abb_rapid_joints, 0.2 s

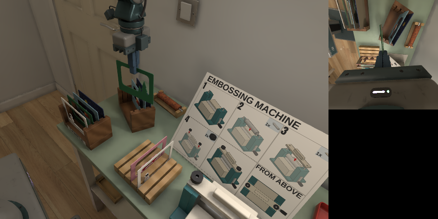R joints -22 18 -11 89 1 73 87, 549 105 274, 1 -5 -100, 97 24 0, 1. Torso joints 463. Camera 226 -351 608, 54 51 -66, 74 -67 8
MoveAbsJ [-21.6,18.3,-10.7,88.8,0.7,73.0,87.0], vmax, fine, tool0;
g_MoveTo 0.9;
Set_torso [463.1];

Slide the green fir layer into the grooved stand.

MoveAbsJ [-27.8,23.5,-15.7,81.9,3.2,76.3,107.0], vmax, fine, tool0;
g_MoveTo 0.0;
